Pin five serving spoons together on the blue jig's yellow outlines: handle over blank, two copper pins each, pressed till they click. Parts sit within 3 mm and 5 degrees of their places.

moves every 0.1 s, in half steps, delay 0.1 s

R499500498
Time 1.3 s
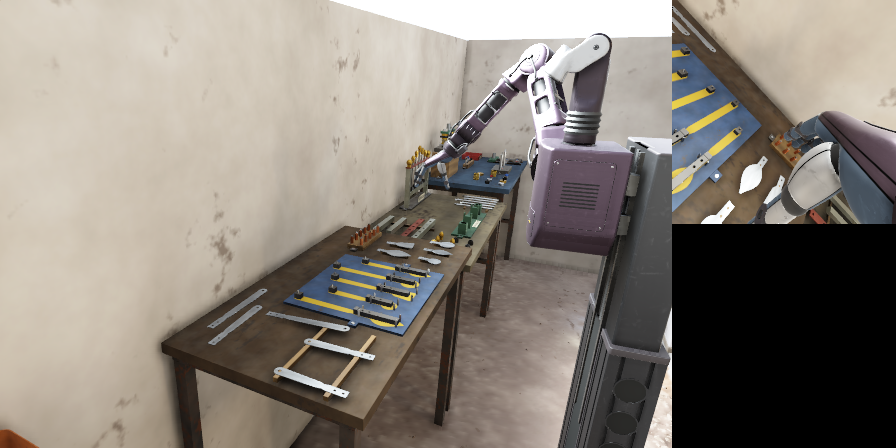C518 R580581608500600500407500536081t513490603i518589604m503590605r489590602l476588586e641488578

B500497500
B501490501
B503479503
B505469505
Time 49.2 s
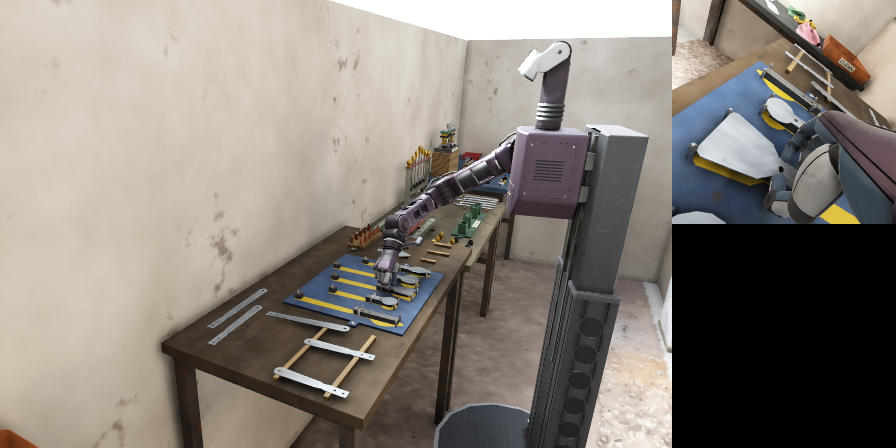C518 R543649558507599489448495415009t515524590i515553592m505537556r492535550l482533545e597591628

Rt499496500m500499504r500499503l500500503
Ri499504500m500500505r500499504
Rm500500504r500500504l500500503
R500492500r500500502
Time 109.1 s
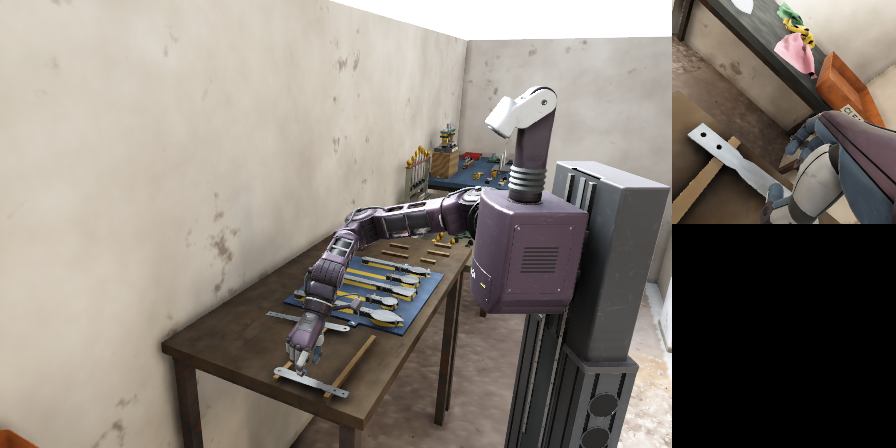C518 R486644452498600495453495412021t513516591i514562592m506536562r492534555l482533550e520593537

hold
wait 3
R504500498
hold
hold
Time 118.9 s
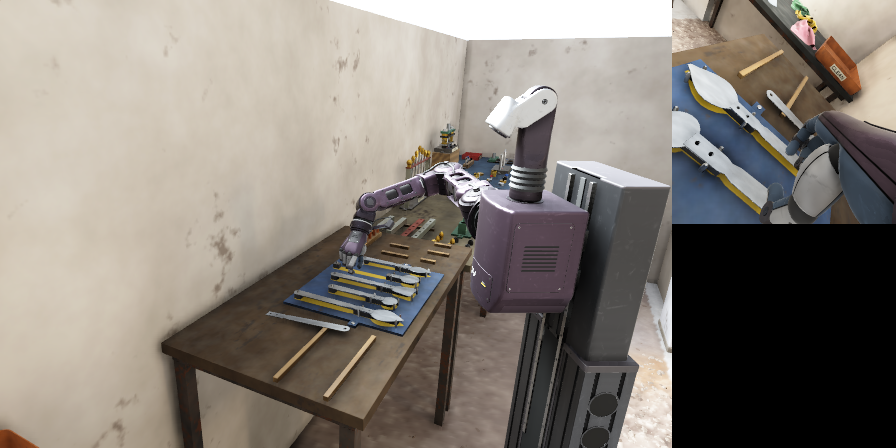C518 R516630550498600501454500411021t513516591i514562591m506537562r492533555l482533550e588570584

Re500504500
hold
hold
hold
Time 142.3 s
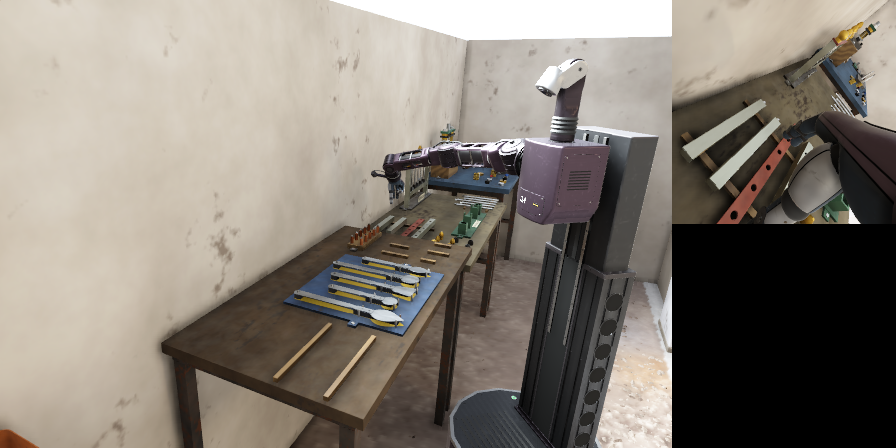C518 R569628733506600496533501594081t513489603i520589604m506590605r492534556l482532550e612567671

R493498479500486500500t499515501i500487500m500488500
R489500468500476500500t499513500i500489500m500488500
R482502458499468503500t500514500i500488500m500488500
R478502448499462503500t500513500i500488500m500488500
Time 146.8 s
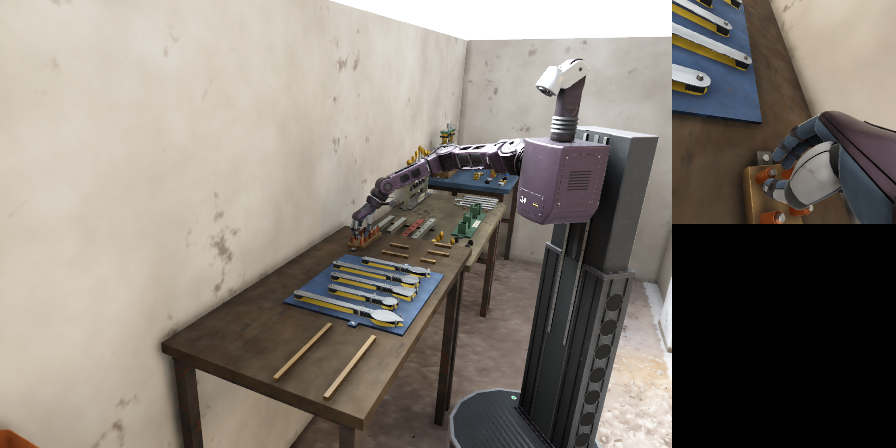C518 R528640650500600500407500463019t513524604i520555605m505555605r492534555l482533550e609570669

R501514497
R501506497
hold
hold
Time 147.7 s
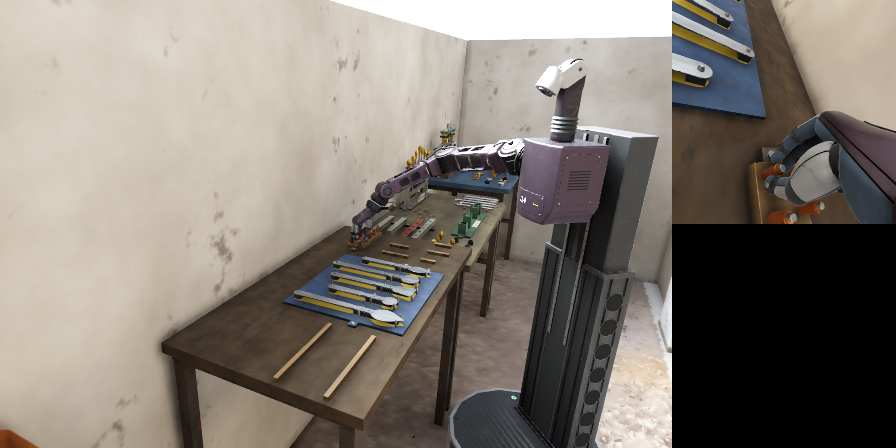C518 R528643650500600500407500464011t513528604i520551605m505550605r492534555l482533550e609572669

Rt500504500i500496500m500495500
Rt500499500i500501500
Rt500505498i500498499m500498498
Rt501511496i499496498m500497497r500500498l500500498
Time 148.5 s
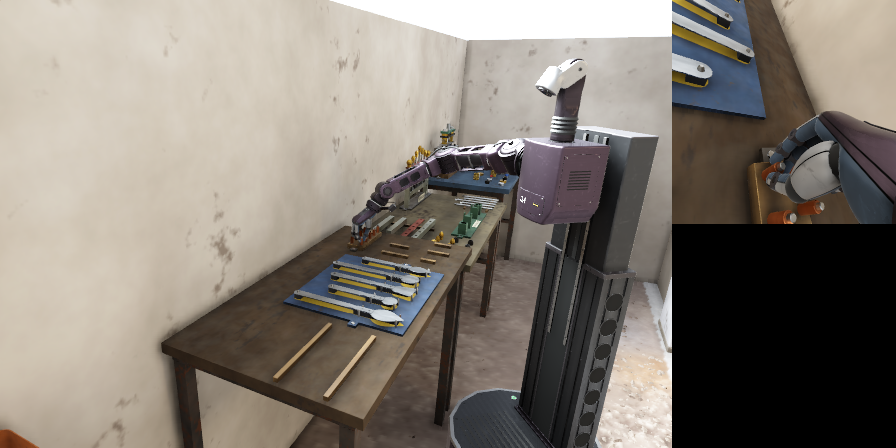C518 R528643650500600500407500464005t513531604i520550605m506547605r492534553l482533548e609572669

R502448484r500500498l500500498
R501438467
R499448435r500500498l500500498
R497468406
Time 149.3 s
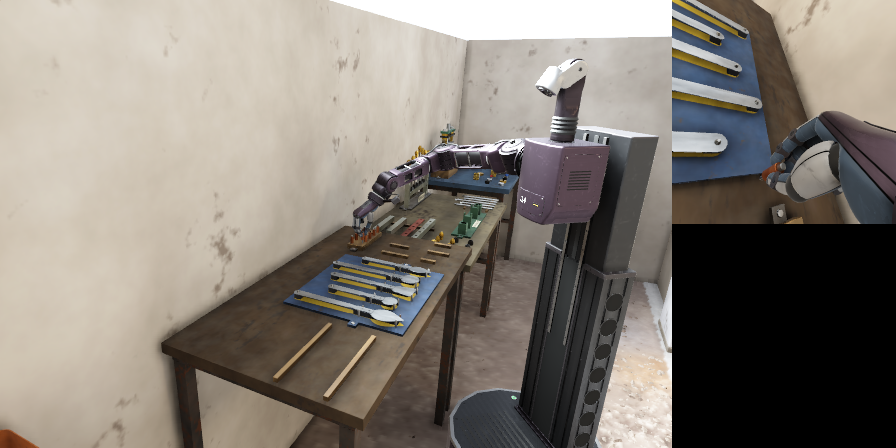C518 R527630628499600500407500464004t513531604i520550605m505546605r492534549l482534544e606569667

R497500380i499493498r499501499e450518458
R497500380e447520451
R498498382
R498498382
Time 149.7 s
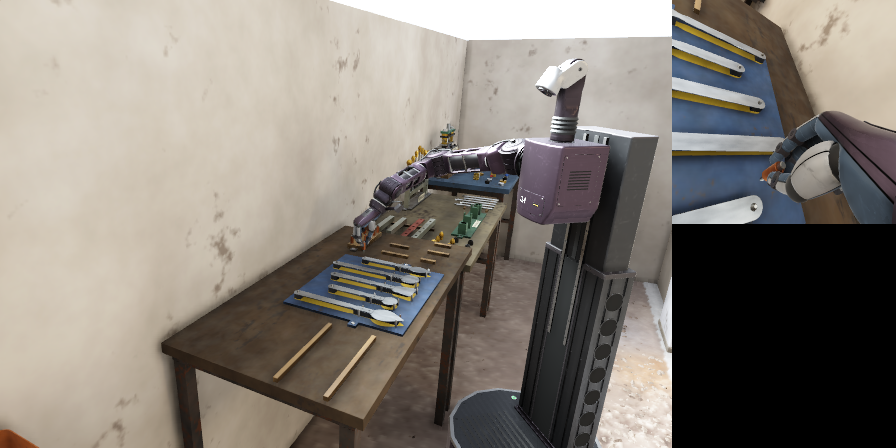C518 R526631604499600500407499464004t513532604i520550605m505545604r491535547l482535543e596574659

R498498382500498500500
R498498382
R498500383
R498498382e453516414
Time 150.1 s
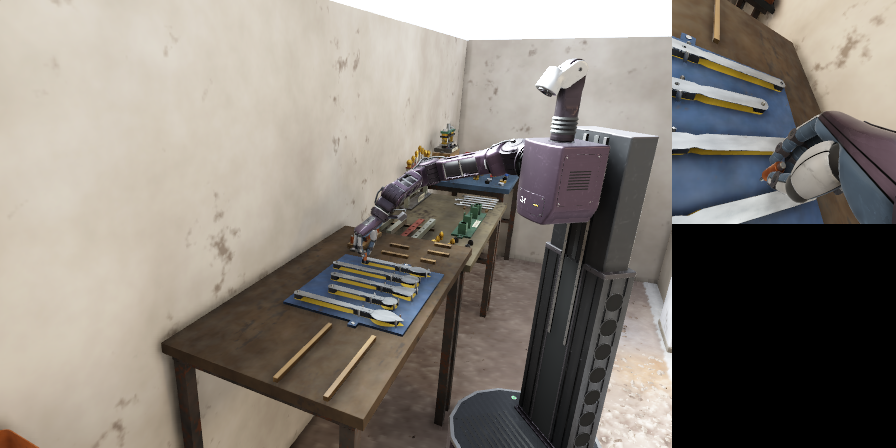C518 R526631582500600500407500463004t513532604i520550605m505545604r491535547l482535543e586579646

R498498382e456514408
R498498382e461510403
R498500382e469510400
R498498383e473506396
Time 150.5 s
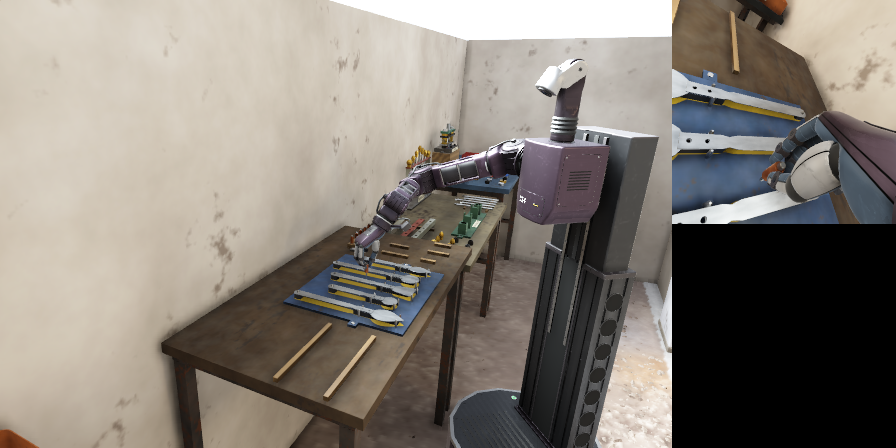C518 R525631559500600500407500463004t513532604i520550605m505545604r491535547l482535543e577582628

R499500381e479502394
R499500385e487502393
R499506396t500509497i498492497m500497499
R500514413
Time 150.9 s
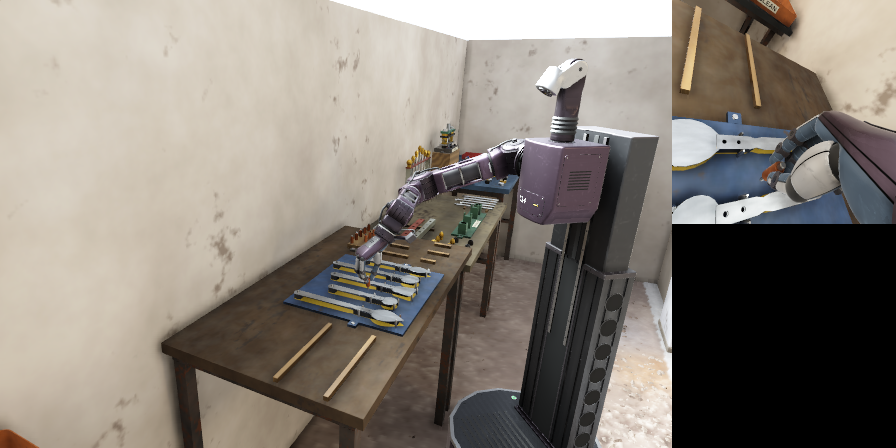C518 R524631536500600500407500463004t513532604i520550605m505545604r491535547l482535543e573583607

R501522441
R501526467
R502518488
hold
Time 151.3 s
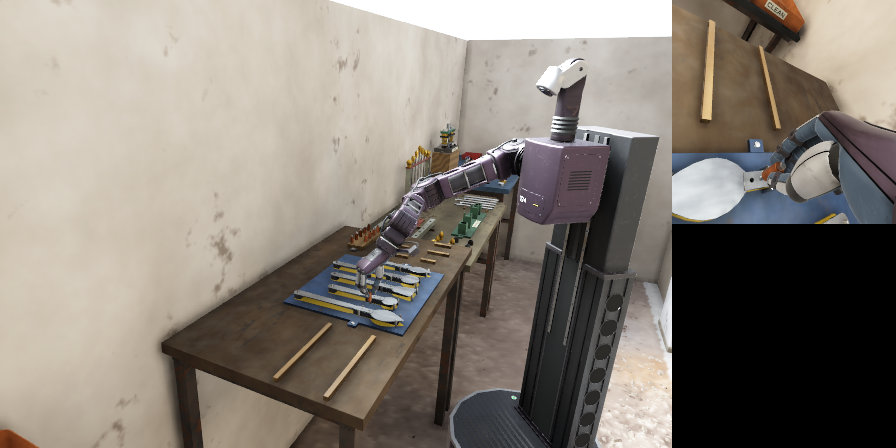C518 R524635523500600500407500463004t512531604i520549605m505545605r491535547l482535543e574585594

hold
hold
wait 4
R502504499t501511496i498491497
R502508499
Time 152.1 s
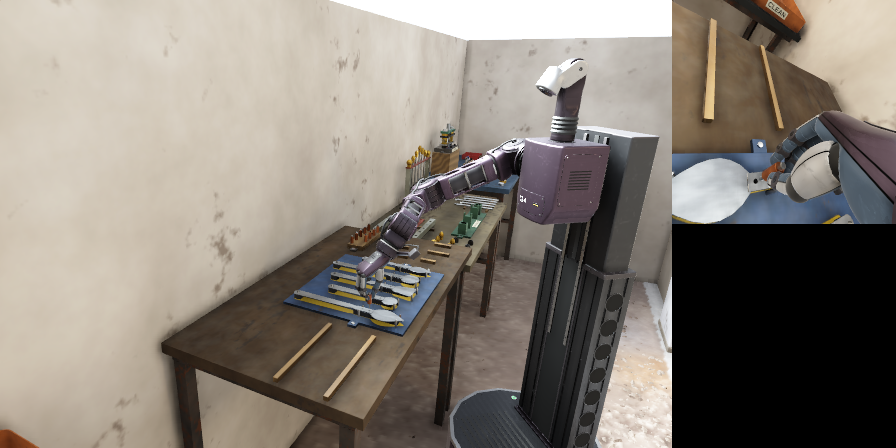C518 R524636523500600500407500463004t512531604i520549605m505545605r491535547l482535543e575585593

R504508498
R502506499
R502508499t501509497m500498499r500501499
R502510499t500507498i499492497m501499500
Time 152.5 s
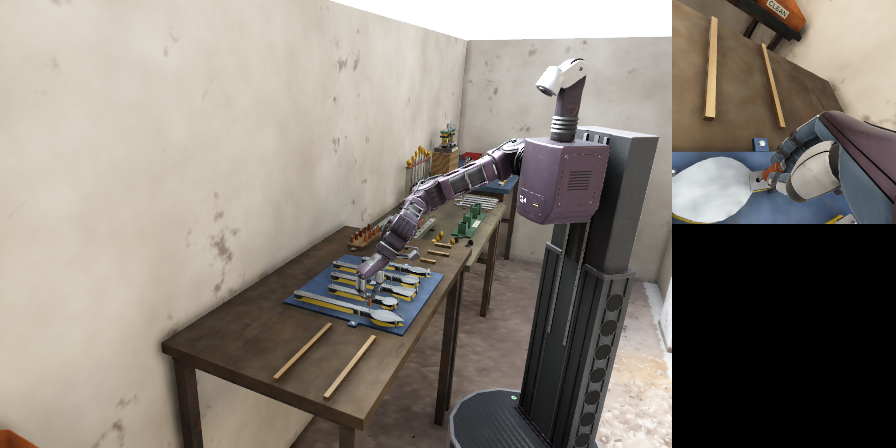C518 R524637523500600500407500463003t513531604i519549605m505545605r491535547l482535543e575586593

R504512500
R504514500i499493497
R504516500t501509497
R504518500t501510496i499493497
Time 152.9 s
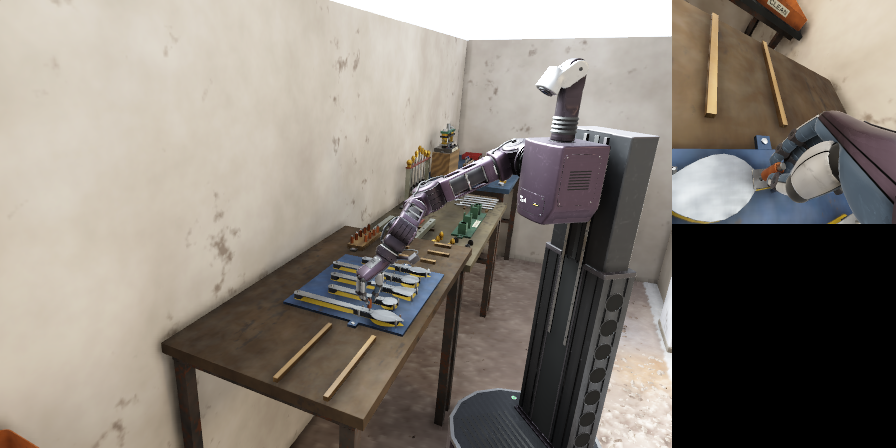C518 R524639523500600500407500463004t512531604i520549605m506545605r491536547l482535543e575587593

Rt501512496i498492497m500498499
R504510500i498491497m500497499
hold
hold
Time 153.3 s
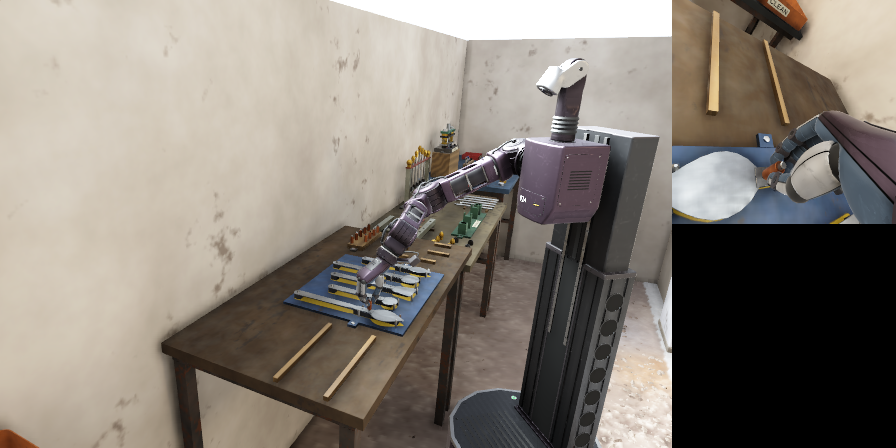C518 R524641523499600500407499463003t512531604i520549605m506545605r491536547l482535543e576588593

R502504499t501506498i499496498m500499499
R502500499t500500499i499500500m500500499
R502498499t500498500i500502500m500502500
R502494499t500496500i500504500m500504500
R503480501t500494501i500506500m500510501r500500501l500500501
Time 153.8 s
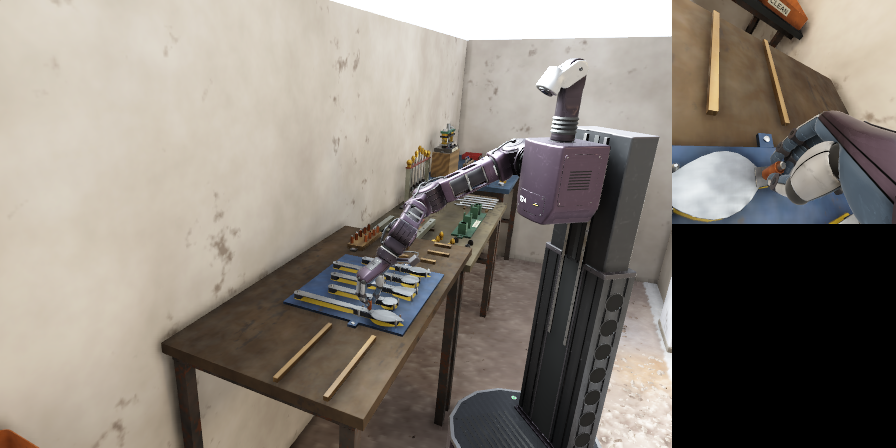C518 R524640523500600500407500463006t512530604i520551605m506546604r491536547l482535543e576588593

R503466507m500509500r500497503l501498502
R503458532i500501500m500505500r500499504l500498504e487478540
R500462561m500501500r500499503l500499503
R498476592i500499500r500500505
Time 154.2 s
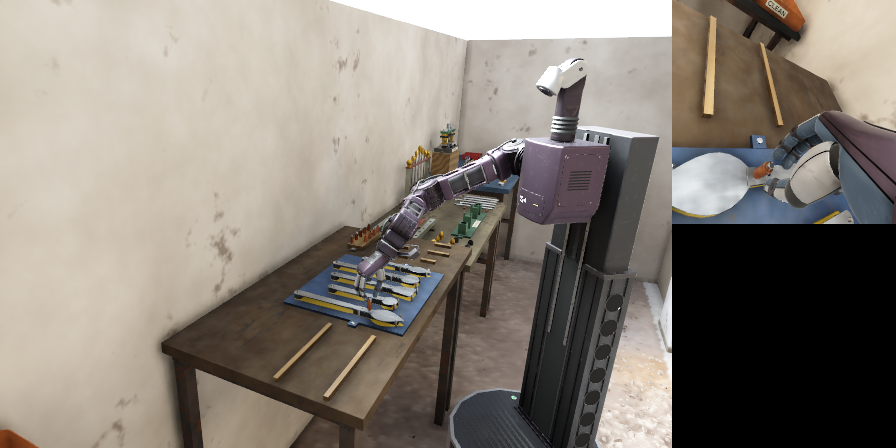C518 R525635525500600500407500463019t512524605i520556605m506555605r491534549l482533545e574585596

R499490611l501500501
R499498620r500500504l501500501
R498500623r500500502l500500501e520492609
R497498621l500500501e525484605
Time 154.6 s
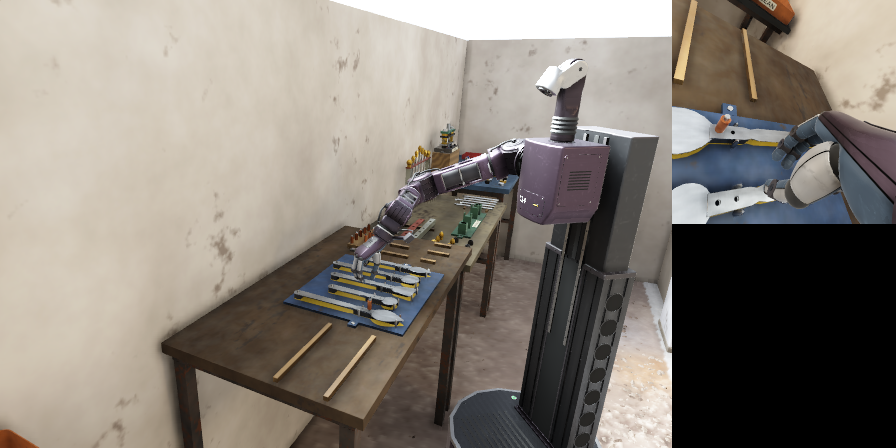C518 R524632545500600500407499463019t512524605i520555605m506555605r492534554l482533547e575584616

R499498620l500500501e529482599
R499498620l500500501e535482592
R497500621l500500501e539482588
R497498621l501500501e543480582
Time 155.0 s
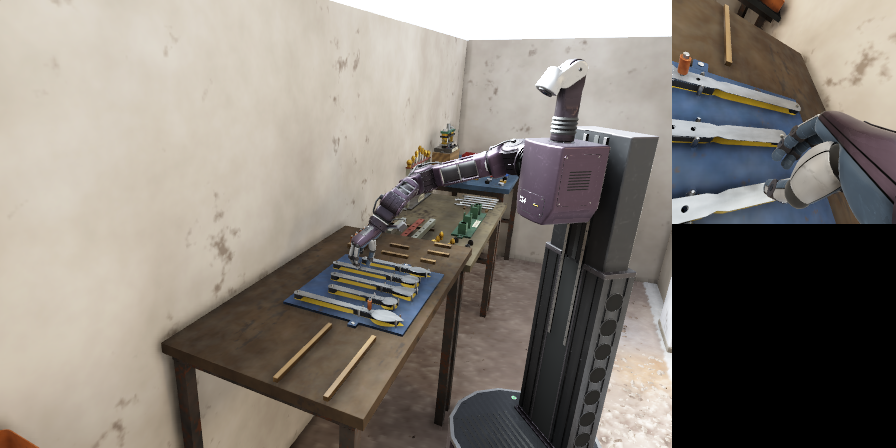C518 R523632569500600500407500463019t512524605i520555605m506555605r492534555l482533548e580581636

R499500620e545480574
R499500620e547476569
R497500621l500500501
R497498621
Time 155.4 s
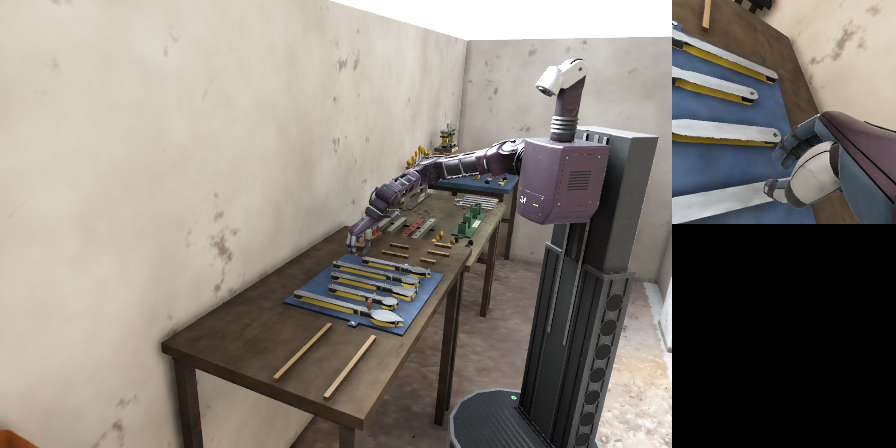C518 R522632594500600500407500463019t512524605i520555605m506555605r492534556l482533549e589577651

R497498621
R497498621
R498500618
R498500618
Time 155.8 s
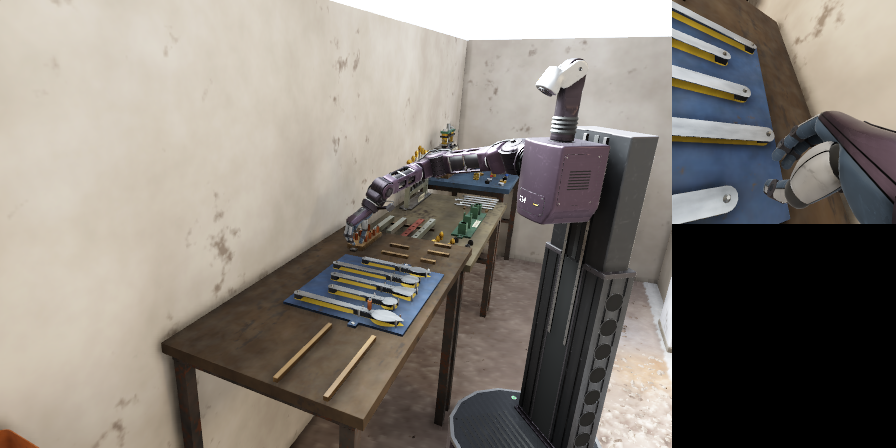C518 R521632618500600500407500463019t512524605i520555605m506555605r492534556l482533550e598573661

R497500621
R496502619
R498510614
R499528585
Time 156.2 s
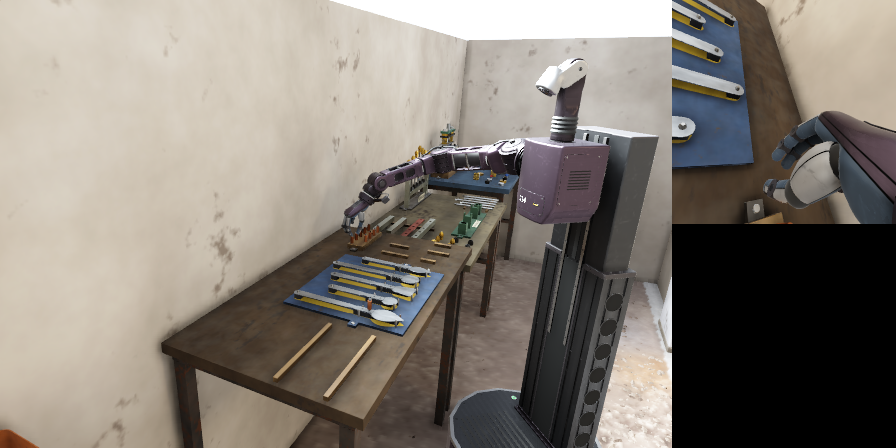C518 R520633642500600500407500463019t512524605i520555605m506555605r492534556l482533550e603571666

R500548556
R499550524
R501540506
R501522497
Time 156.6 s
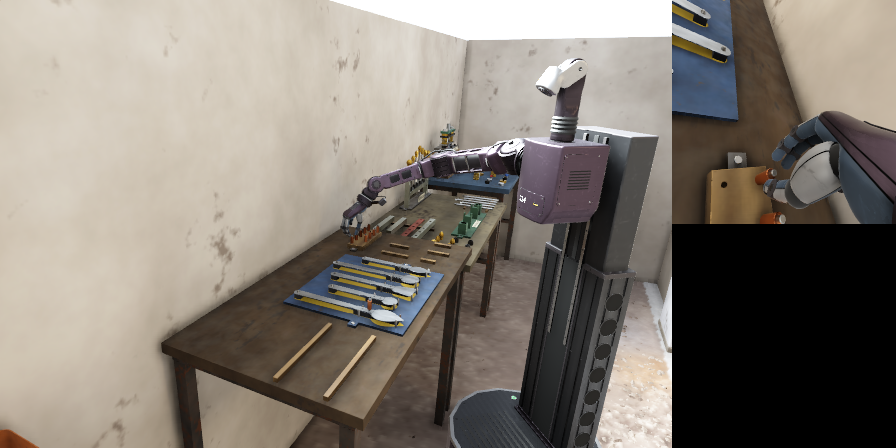C518 R519640655500600500407500463019t512524605i520555605m506555605r492534556l482533550e603575664

hold
hold
hold
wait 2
R501496497
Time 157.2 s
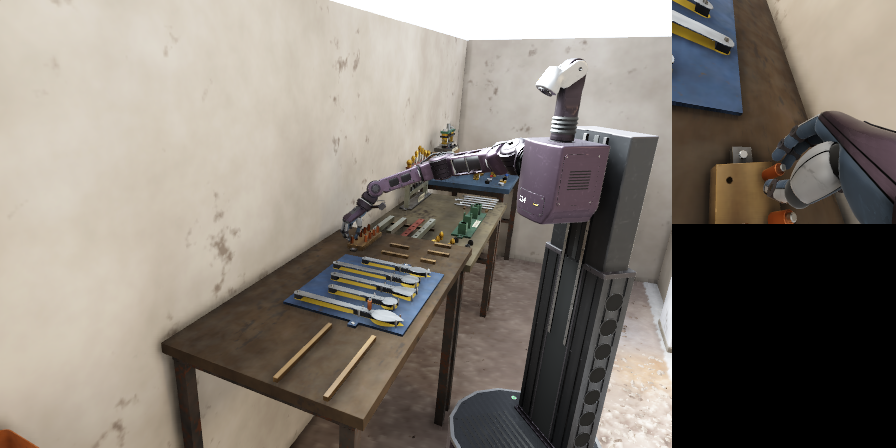C518 R519643655500600500407500463019t512524605i520555605m506555605r492534556l482533550e602577663

hold
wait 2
Rt500506500i500496500m500496500
hold
Rt500506500i500496500m500496500
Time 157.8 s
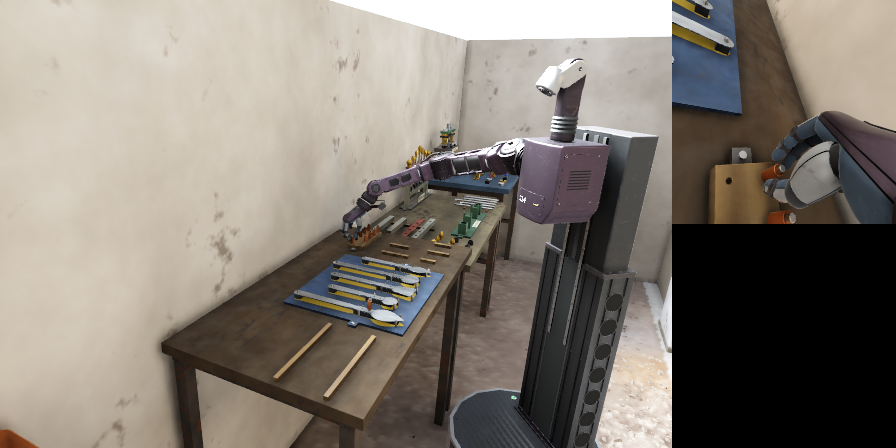C518 R519643655500600500407500463017t512525605i520554605m506554605r492534556l482533550e602576663

R503498497t500506500i500495500m500495500
Rt500505500
Rt500500499i499500500m500495500
R501500497t501505498i499498499m500499499
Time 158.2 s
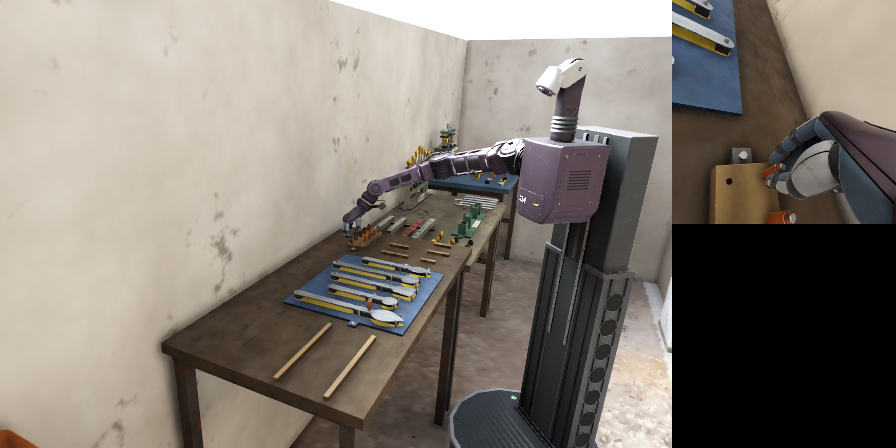C518 R519643655500600500407500463007t512530605i520550606m506549605r492534556l482533550e602576664

Rt501511496i499496498m499498498r500500498l500500499
Rt501512496l501500498
Rt501510497i499495499m500497499r500500497
R501490497l501500498
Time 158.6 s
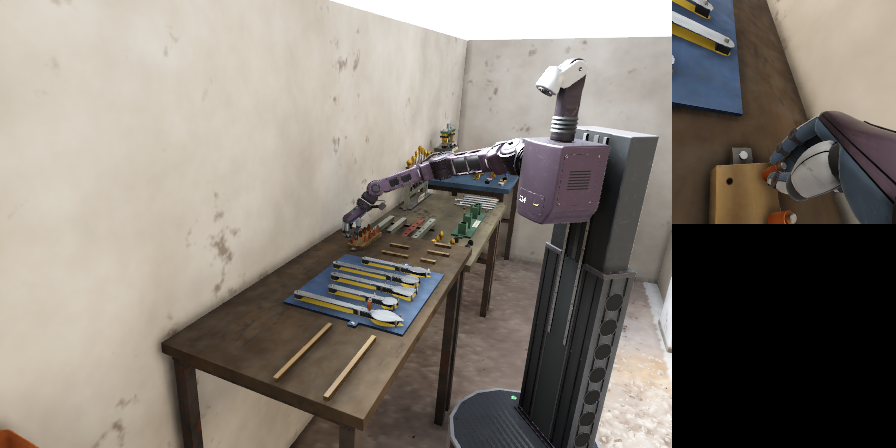C518 R519643655500600500407500463005t512532604i520550605m505548605r492534554l482533549e602576663

R501476497i499494498r500500498l500500498
R501458491r500500498l500500498
R501440478i499494498r500500498l500500498e506466515
R502440449t501510497m499496498r500500498
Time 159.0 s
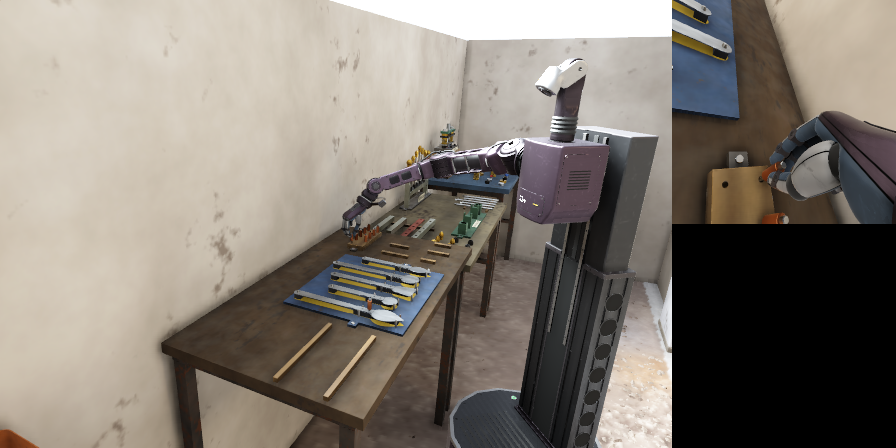C518 R519639654500600500407500463005t512532604i520550605m506548605r492534552l482533547e603575665

R503456414r500500498l500501498
R501480391t501511497i499493498r500500498
R501492380t501512496i499492497m500495498r500501498l500501498
R501498380
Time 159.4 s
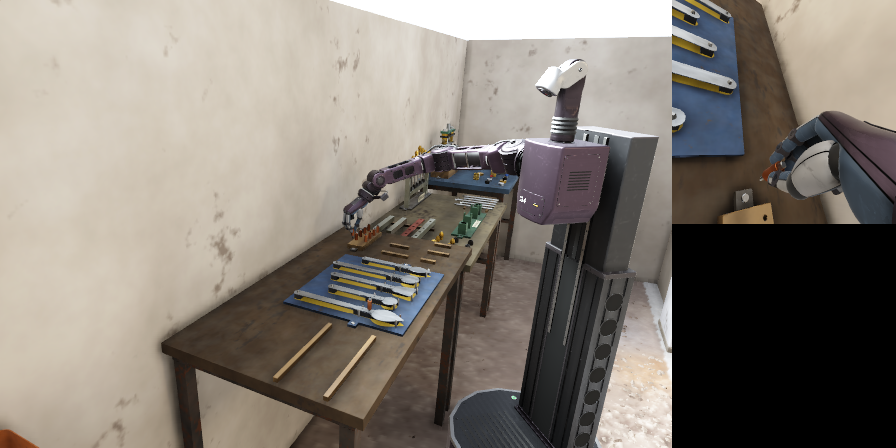C518 R519631640499600500407500463004t512533604i520550606m505548605r492534549l482534544e603570666

R501498380t502511496i498492497m500496498l500501499
R501498380r500501499
R502498377
R500498378e456516453
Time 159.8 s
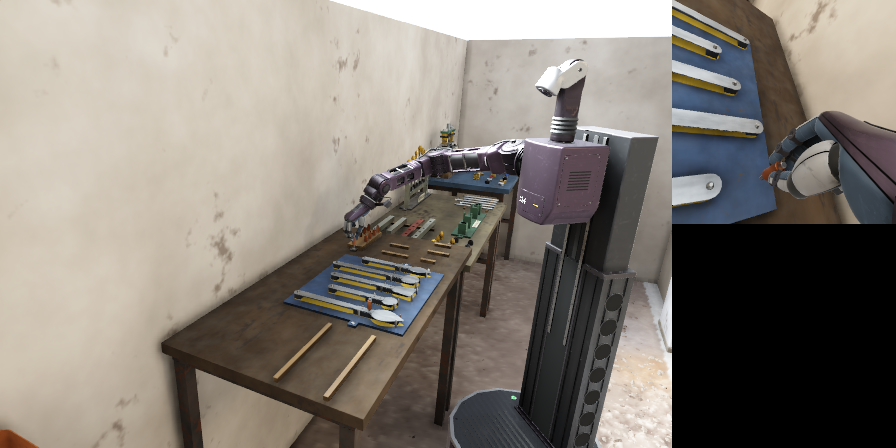C518 R519631617500600500407500463003t512533604i521550605m505547604r492535548l482535543e597573660

R501500380e454514448
R501500380e450514439
R503498379
R503498379
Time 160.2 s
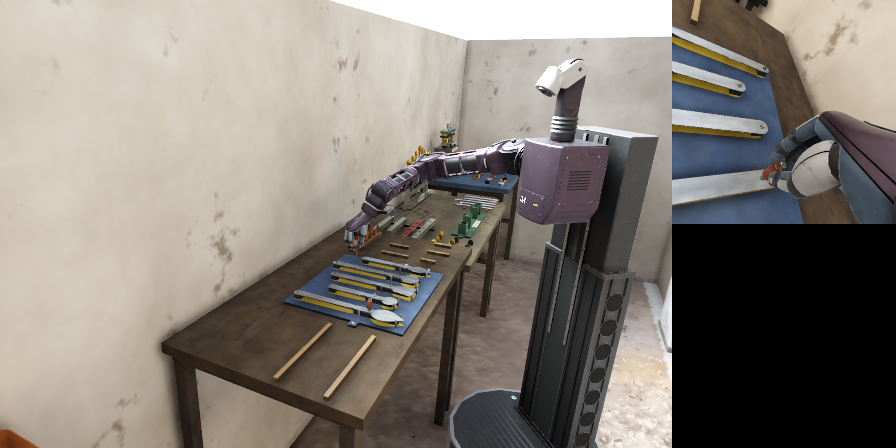C518 R519631594500600500407500463003t512533604i521550605m505547604r492535547l482535543e588576650

R502498382
R502498382
R501498380
R501498380e465506406
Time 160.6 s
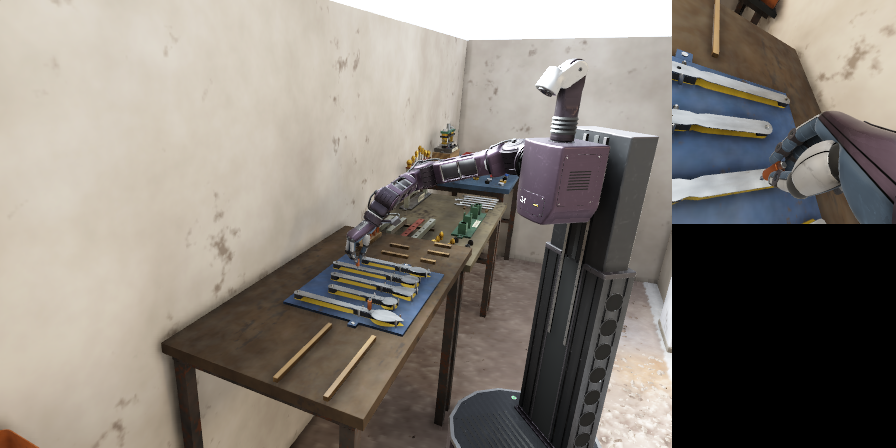C518 R519631570500600500407500463003t512533604i521550605m505547604r492535547l482535543e579580635

R501498380
R502498382
R504500381
R503504388
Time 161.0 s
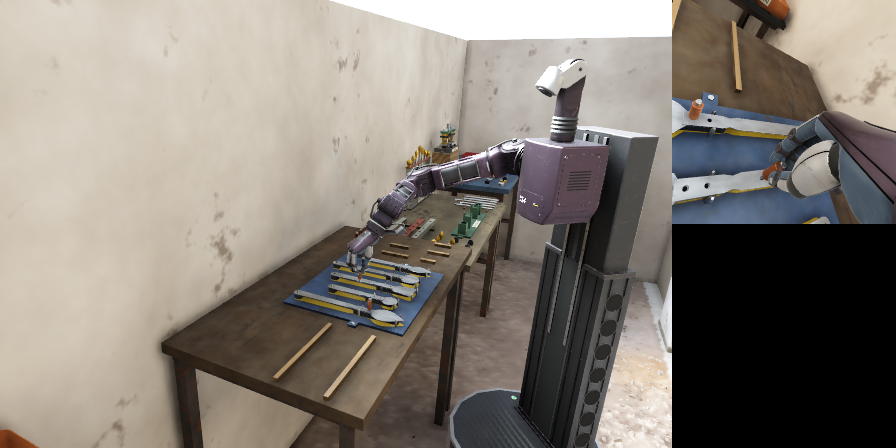C518 R520631547500600500407500463003t512533604i521550605m505547604r492535547l482535543e574581616

R503510399
R502518423
R502524454
R502522480
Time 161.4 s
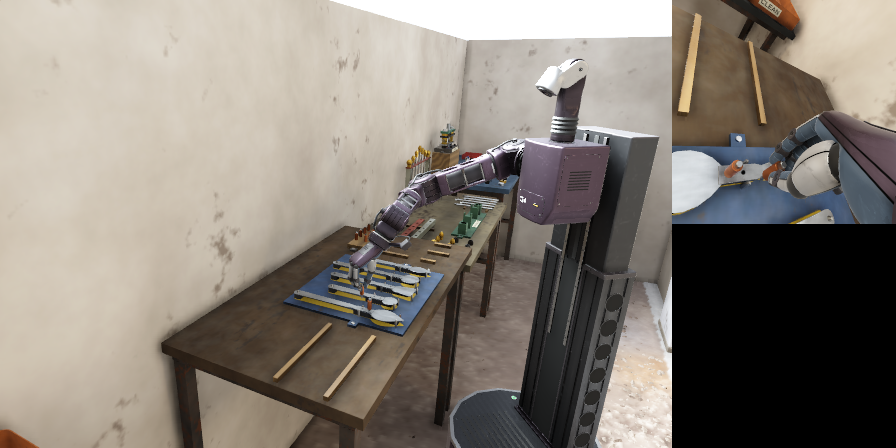C518 R520633527500600500407500463003t512533604i521550605m505547604r492535547l482535543e573583596

hold
hold
Rt503511496i498491497m500497499r499501500
R502500499
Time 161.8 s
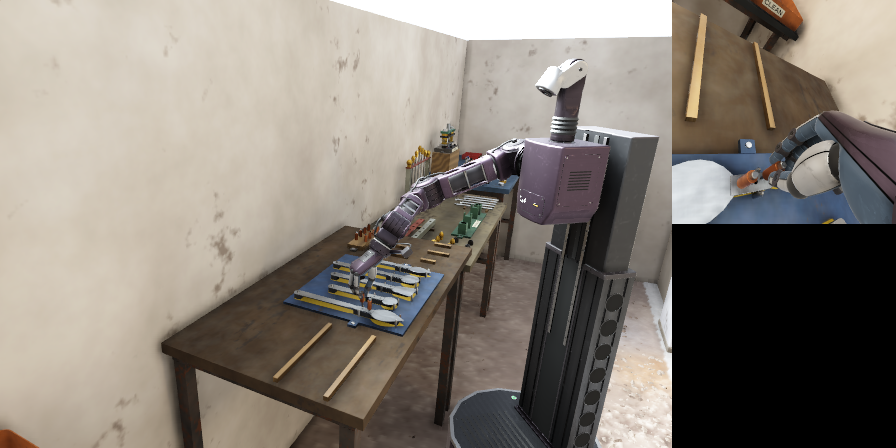C518 R520636525500600500407500463003t512533604i521550605m505547604r492535547l482535543e574584593

hold
R502504499t503512495m500496498
R504508500i497490496e497496499
R504510500t503512496e499500498
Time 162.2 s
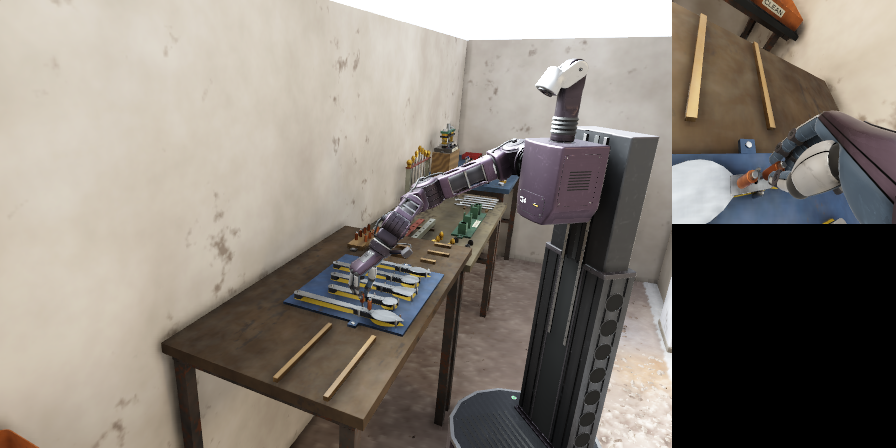C518 R520636525500600500407500463003t512533604i521550605m505548605r491536547l482535543e574584593

R502508499e499498498
R502510499e503506497
R502510499
R504512498
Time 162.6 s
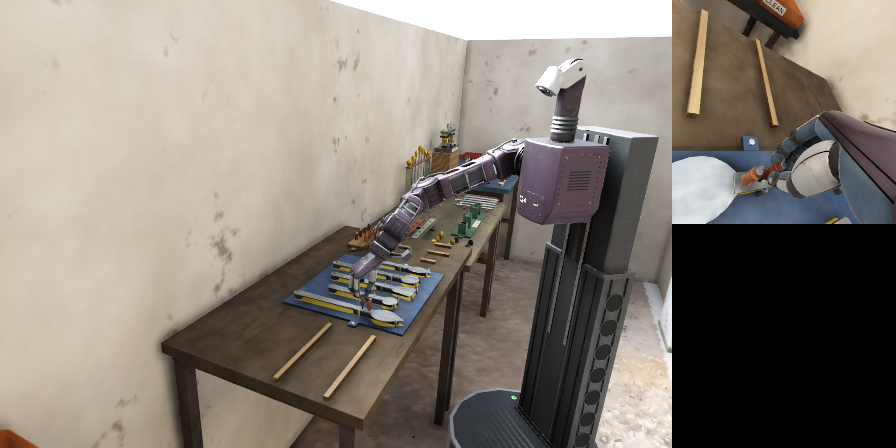C518 R520638525500600500407500463004t512533604i519550605m505547604r491536547l482535543e574584593

R504514500
R504516500
R503520503
R503514501t502513495i499491497m501498499
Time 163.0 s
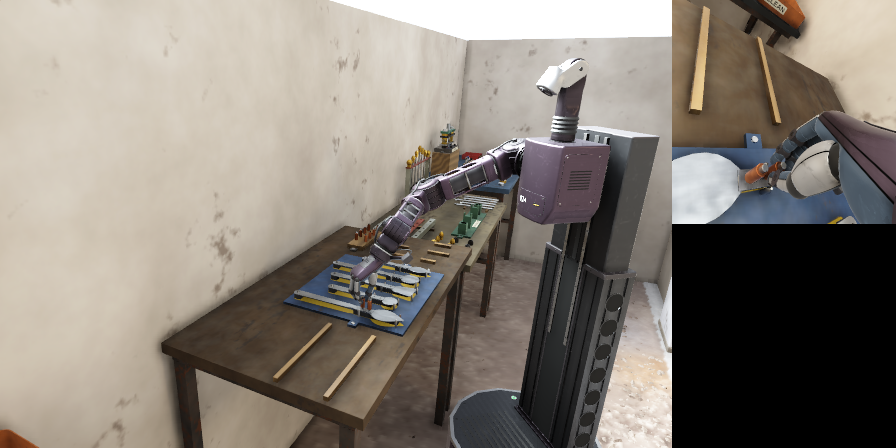C518 R520640525500600500407500463003t512532605i519550605m505547604r491536547l482535543e575585593

hold
hold
R502506499t501509497i498493498m500498500
R503500501t500503499i499497499m500499500
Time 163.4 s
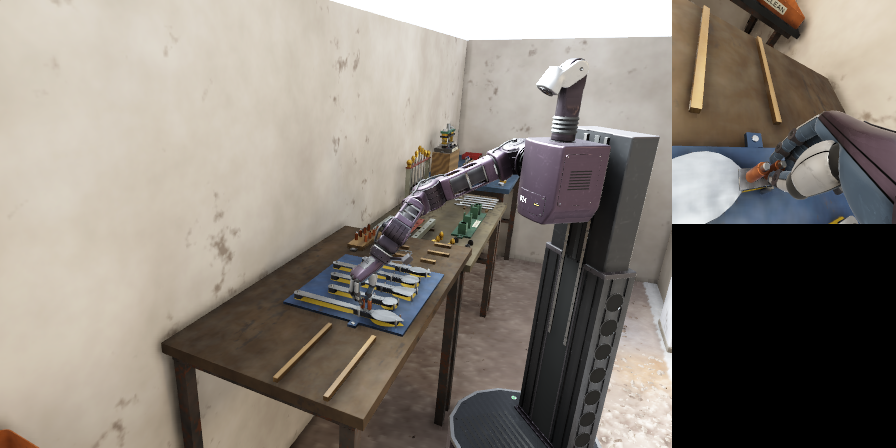C518 R520641525499600499407499463003t512533604i521550605m505547604r491536547l482535543e575586593

R503498501t500499500i500501500m500501500
R503494501t500497500i500503500m500503500
R503482501t500495500i500505500m500505500
R503466507t500492500i499506500m500508501r500498502l501498502
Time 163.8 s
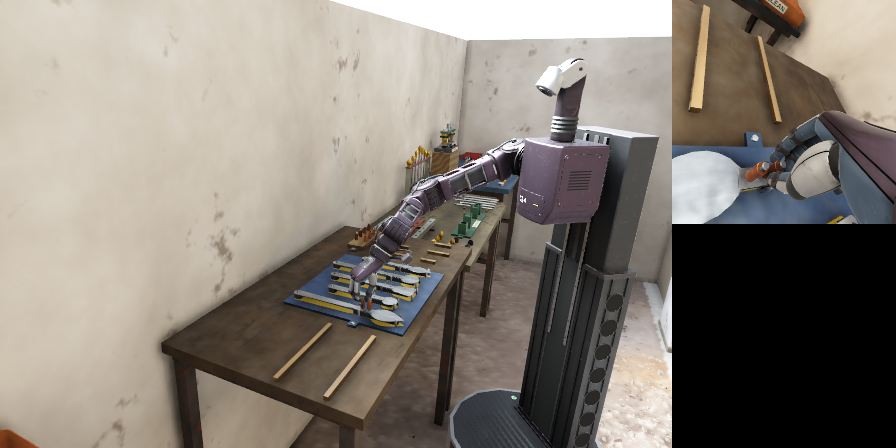C518 R520640525500600500407500463007t512531604i521552606m505548604r491536547l482535543e575586593

R505460533i499503500m500505501r500499503l501498503
R509462561i500500499r500499506l500500504
R509476594r500499504l500499503e496488599
R514490614i500499500r500500503l500500501e505490615
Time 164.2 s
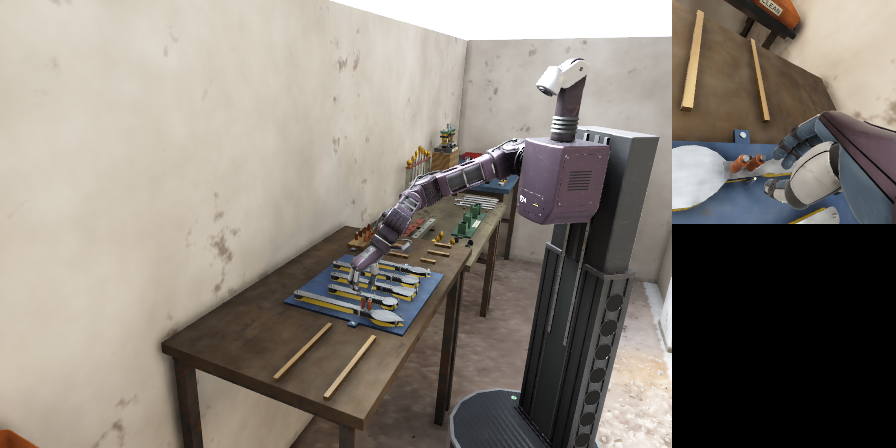C518 R521634531500600500407500463020t512524604i520556605m505555605r491535551l482533546e573583601

R515498622r500500502l500500501
R516500624l500500501
R514498620
R514500620r500500501l501500501
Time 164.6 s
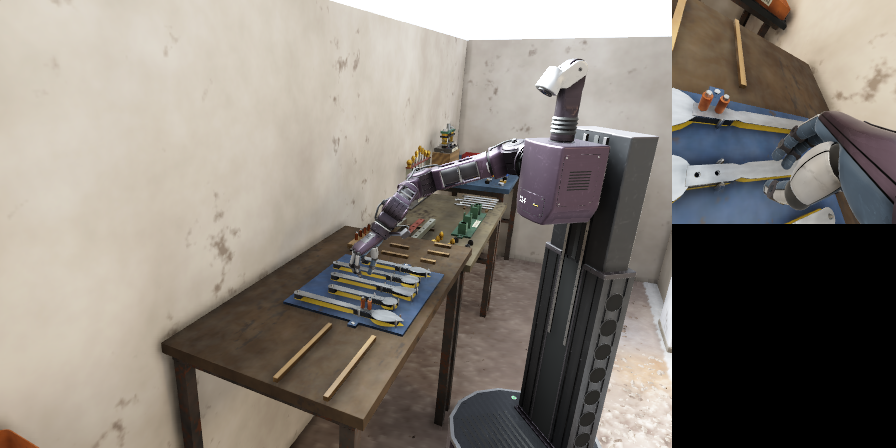C518 R523632554499600500407499463020t512523604i520556605m505555605r491534554l482533548e576582624

R515500622l501500501
R513500623e546474593
R515498622l500500501
R514498620
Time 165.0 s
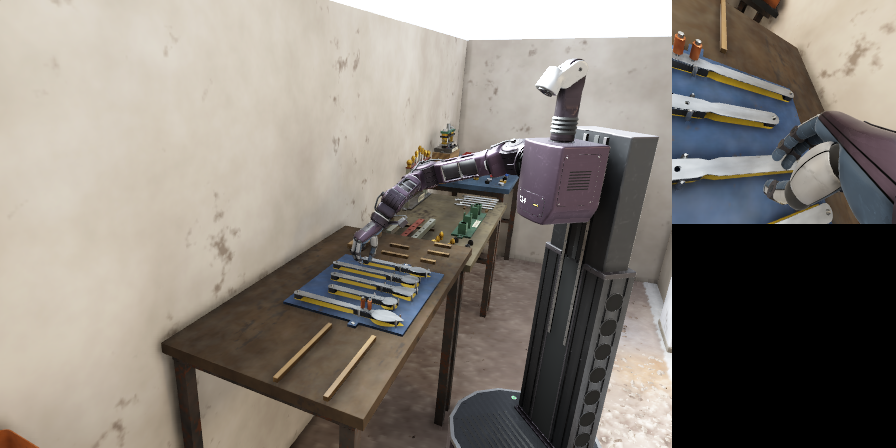C518 R525632579499600500407499463020t512523604i520555605m505555605r491534555l482533549e584579644

R515500622
R513500623
R513498623
R513498623
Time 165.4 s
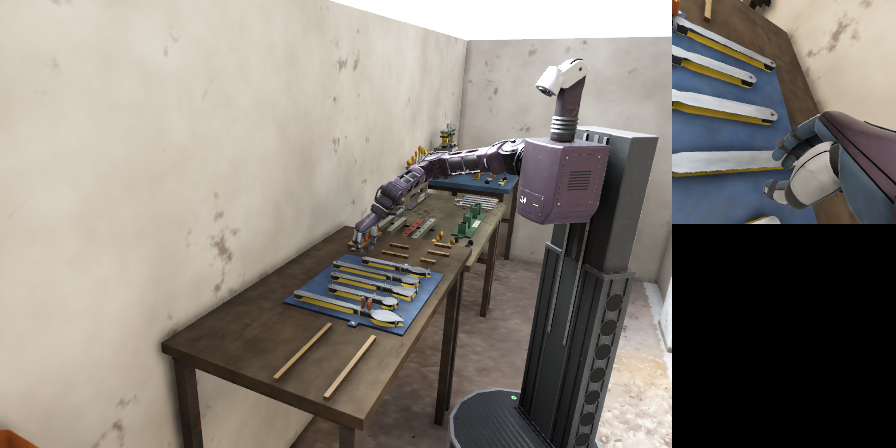C518 R527633603500600500407500463020t512523604i520555605m505555605r491534555l482533550e595574659

R515500622
R515500622
R512498621
R511498619
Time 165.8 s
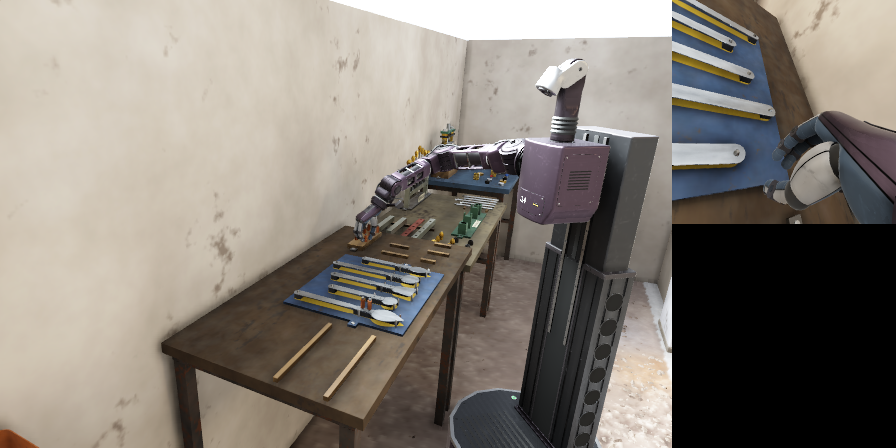C518 R530632627500600500407500463020t512523604i520555605m505555605r491534555l482533550e607569668

R513502618
R514510614
R510530589
R505548559
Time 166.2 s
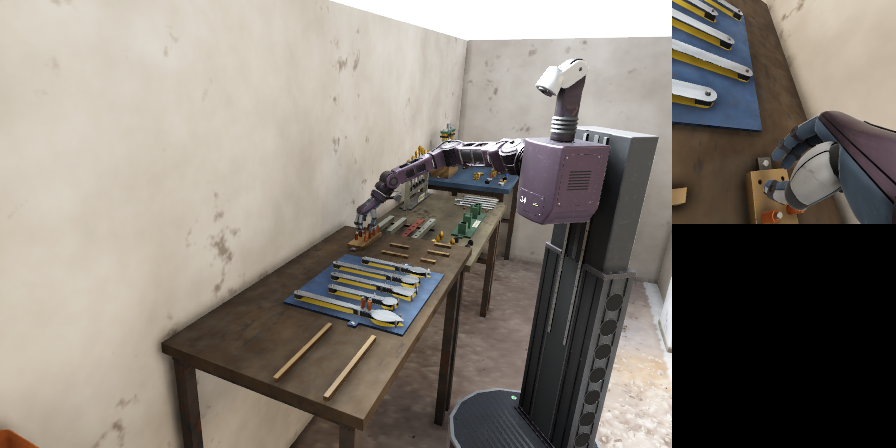C518 R532633651500600500407500463020t512523604i520555605m505555605r491534555l482533550e614566673

R504552524
R502540506
R501522497
R501508497
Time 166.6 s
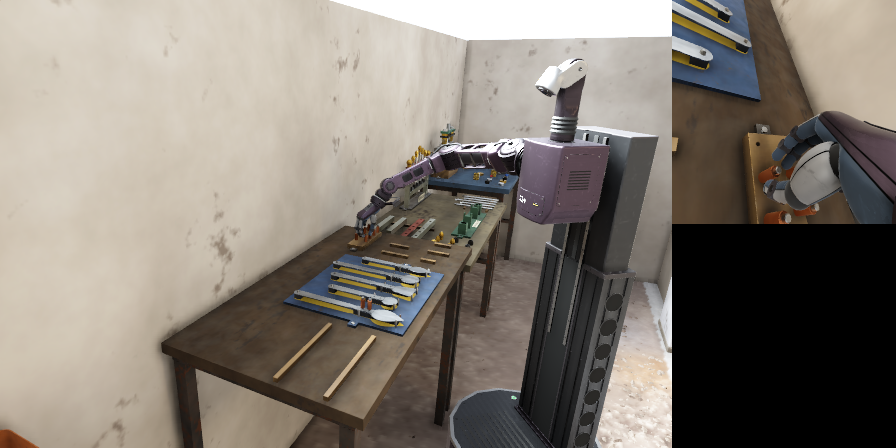C518 R533642659500600500407500463020t512523604i520555605m505555605r491534555l482533550e613569672

hold
hold
Rt500505500i500495500m500495500
hold
Rt500505500i500494500m500495500
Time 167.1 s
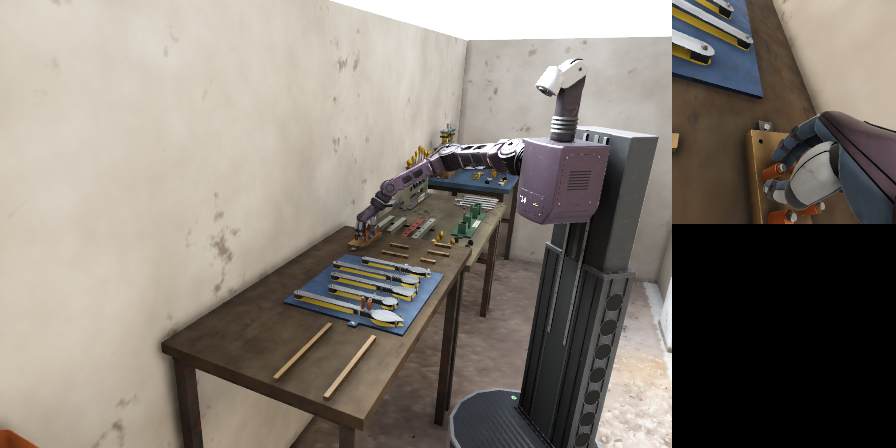C518 R533643659500600500407500463018t512524604i520554606m505554605r491534555l482533550e613570671

Rt500505500i500494500m500495500
Rt500504500i500494500m500495500
Rt501500500i500499500m500495500
Rt501503499i499497499m500499499
